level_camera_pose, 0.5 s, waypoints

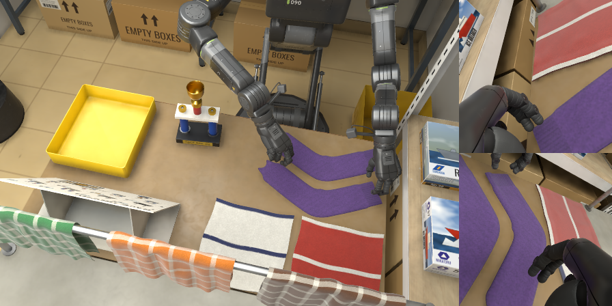R 159 1075 685, -1 100 1, 69 1 -73, 47, tips 15 16 125, 24 78 125, 7 78 125, -10 40 66, -21 39 60. L 457 1115 607, 0 100 0, -19 0 98, 43, tips 15 -18 124, 24 -76 125, 6 -76 125, -10 -41 66, -21 -39 60. Base. Camera 1173, 1 84 54, 100 -1 0
R540769421499600501569501427047t500500500i500500500m500500500r500500500l500500500 L614779402500600500481500598043t500500500i500500500m500500500r500500500l500500500 B500500500

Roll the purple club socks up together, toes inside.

R542783417499600500568500427047 L616784399500600500481500598043i500501500
